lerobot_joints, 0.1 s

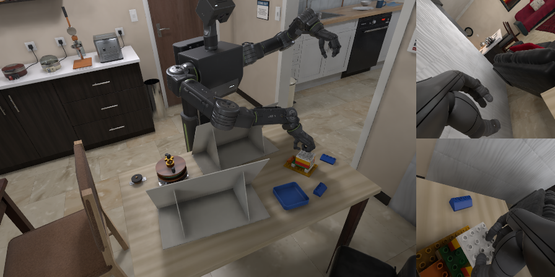R joints 80 5 -104 82 50 -53 62, 521 120 95, -4 -3 -100, 85 53 -5, 12, tips 14 22 91, 14 57 92, 6 37 62, -8 34 55, -18 33 50. L joints 114 95 -77 129 80 -73 35, 430 370 450, 34 0 -94, -94 0 -34, 26, tips 12 -20 105, 20 -59 105, 5 -58 105, -9 -34 56, -18 -32 50. Torso joints 725. Base. Camera 989 -716 817, -67 47 -57, 61 78 -8
{"right_j1.pos": 79.6, "right_j2.pos": 4.6, "right_j3.pos": -104.3, "right_j4.pos": 81.6, "right_j5.pos": 50.2, "right_j6.pos": -53.5, "right_j7.pos": 62.0, "right_grip.pos": 15, "right_thumb_x.pos": 13.8, "right_thumb_y.pos": 21.6, "right_thumb_z.pos": 90.8, "right_index_x.pos": 14.2, "right_index_y.pos": 56.7, "right_index_z.pos": 91.7, "right_middle_x.pos": 5.5, "right_middle_y.pos": 36.6, "right_middle_z.pos": 62.4, "right_ring_x.pos": -8.1, "right_ring_y.pos": 33.7, "right_ring_z.pos": 55.4, "right_little_x.pos": -17.8, "right_little_y.pos": 32.8, "right_little_z.pos": 49.8, "left_j1.pos": 114.2, "left_j2.pos": 95.2, "left_j3.pos": -77.2, "left_j4.pos": 128.7, "left_j5.pos": 79.7, "left_j6.pos": -72.5, "left_j7.pos": 35.2, "left_grip.pos": 33, "left_thumb_x.pos": 12.2, "left_thumb_y.pos": -19.6, "left_thumb_z.pos": 104.6, "left_index_x.pos": 20.3, "left_index_y.pos": -58.6, "left_index_z.pos": 105.2, "left_middle_x.pos": 5.4, "left_middle_y.pos": -58.5, "left_middle_z.pos": 104.8, "left_ring_x.pos": -8.5, "left_ring_y.pos": -33.9, "left_ring_z.pos": 55.6, "left_little_x.pos": -18.2, "left_little_y.pos": -32.5, "left_little_z.pos": 49.8, "t1.pos": 725.4, "forward.pos": 0.0, "left.pos": 0.0, "turn_left.pos": 0.0}

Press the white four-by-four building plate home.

{"right_j1.pos": 78.7, "right_j2.pos": 5.0, "right_j3.pos": -105.6, "right_j4.pos": 83.9, "right_j5.pos": 45.1, "right_j6.pos": -52.5, "right_j7.pos": 66.9, "right_grip.pos": 16, "right_thumb_x.pos": 13.9, "right_thumb_y.pos": 21.5, "right_thumb_z.pos": 90.8, "right_index_x.pos": 14.2, "right_index_y.pos": 56.7, "right_index_z.pos": 91.7, "right_middle_x.pos": 5.5, "right_middle_y.pos": 36.6, "right_middle_z.pos": 62.5, "right_ring_x.pos": -8.1, "right_ring_y.pos": 33.8, "right_ring_z.pos": 55.5, "right_little_x.pos": -17.6, "right_little_y.pos": 32.7, "right_little_z.pos": 49.9, "left_j1.pos": 114.1, "left_j2.pos": 95.2, "left_j3.pos": -77.3, "left_j4.pos": 128.7, "left_j5.pos": 79.6, "left_j6.pos": -72.5, "left_j7.pos": 35.2, "left_grip.pos": 33, "left_thumb_x.pos": 12.4, "left_thumb_y.pos": -18.9, "left_thumb_z.pos": 104.6, "left_index_x.pos": 20.6, "left_index_y.pos": -59.3, "left_index_z.pos": 105.2, "left_middle_x.pos": 5.5, "left_middle_y.pos": -58.4, "left_middle_z.pos": 104.8, "left_ring_x.pos": -8.5, "left_ring_y.pos": -33.9, "left_ring_z.pos": 55.6, "left_little_x.pos": -18.0, "left_little_y.pos": -32.4, "left_little_z.pos": 49.8, "t1.pos": 725.4, "forward.pos": 0.0, "left.pos": 0.0, "turn_left.pos": 0.0}
